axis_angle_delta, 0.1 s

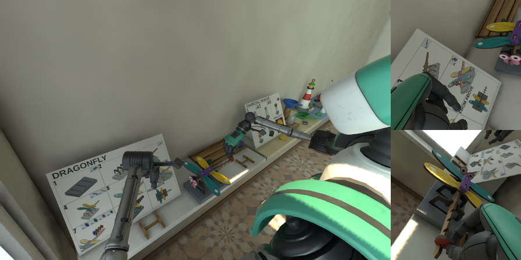R 491 -203 906, 3 7 -100, 5 100 7, 0, tips 15 40 124, 16 56 125, 7 45 63, -10 43 56, -22 42 51. L 487 230 992, 0 0 -100, -81 59 0, 6, tips 15 -32 124, 15 -62 126, 6 -44 74, -10 -40 66, -21 -39 60. Base. Camera 54 424 1498, 65 -56 -51, -63 -77 4

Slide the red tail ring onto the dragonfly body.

right position: 0.0 0.0 -0.9; thumb: 0.1 0.6 -0.2; index: 0.0 -0.5 -0.2; middle: 0.0 0.0 0.0; ring: 0.0 0.0 0.0; little: 0.1 -0.1 0.1
left position: 0.0 0.0 0.0; gripper: 0.5; thumb: 0.0 0.0 0.0; index: 0.0 0.0 0.0; middle: 0.0 0.0 0.0; ring: 0.0 0.0 0.0; little: 0.0 0.0 0.0
